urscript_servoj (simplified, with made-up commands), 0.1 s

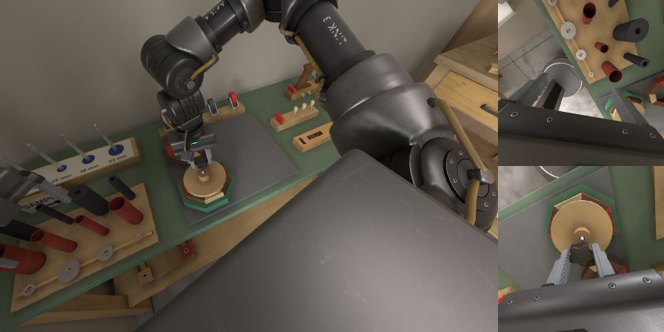R joints 112 20 -119 117 -63 9 -156, 462 -155 1001, 0 0 -100, 36 93 0, 38. L joints 125 26 -112 123 -68 23 -138, 440 180 1110, 0 0 -100, 61 -80 0, 110. Torso joints 779. Camera 106 -45 1465, 45 -37 -82, -64 -77 0
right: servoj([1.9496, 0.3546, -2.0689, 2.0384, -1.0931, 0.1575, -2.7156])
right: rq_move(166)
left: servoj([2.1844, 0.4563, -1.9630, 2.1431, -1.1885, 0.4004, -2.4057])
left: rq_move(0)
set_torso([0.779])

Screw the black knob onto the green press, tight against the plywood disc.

right: servoj([1.9438, 0.3369, -2.0633, 2.0553, -1.0912, 0.1458, -2.7177])
right: rq_move(189)
